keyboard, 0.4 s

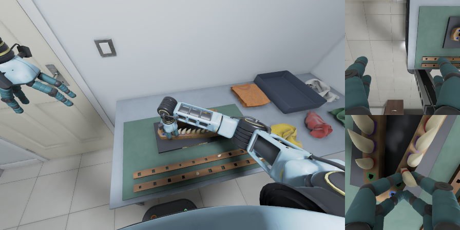R -12 611 353, 3 100 4, 51 2 -86, 7, tips 18 -5 127, 19 18 131, -19 6 130, -19 -3 130. L -378 283 271, 0 100 0, 98 0 21, 112, tips 19 66 131, 19 -66 131, -19 -66 131, -19 66 131. Base. Head -12 52. Camera 712, 0 79 61, 100 0 0

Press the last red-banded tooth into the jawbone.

R> d1 r1 s1 x7 thumb -1 2 -1 index 0 1 1 L> s1
